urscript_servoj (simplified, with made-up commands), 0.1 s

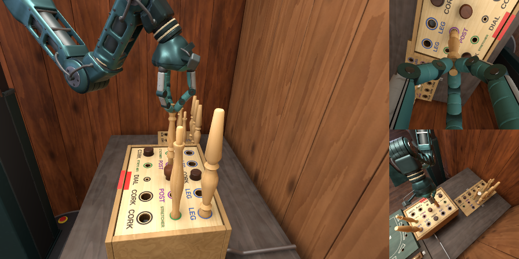R joints 33 40 103 16 -105 165, 513 -242 386, 0 0 -100, -99 14 0, 5, tips 0 -11 152, 8 5 152, -9 5 152. Torso joints 779. Base. Camera 486 -723 557, 16 88 -44, 99 -14 8
servoj([0.5688, 0.6907, 1.8030, 0.2790, -1.8316, 2.8818])
rq_move(247)
set_thumb([0.000, -0.011, 0.152])
set_index([0.008, 0.005, 0.152])
set_middle([-0.009, 0.005, 0.152])
set_torso([0.779])
set_base([0.000, 0.000, 0.0000])

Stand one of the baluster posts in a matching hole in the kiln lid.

servoj([0.5691, 0.6582, 1.7916, 0.2763, -1.7892, 2.8699])
rq_move(239)
set_thumb([0.000, 0.007, 0.141])
set_index([-0.014, -0.008, 0.136])
set_middle([0.013, -0.010, 0.135])
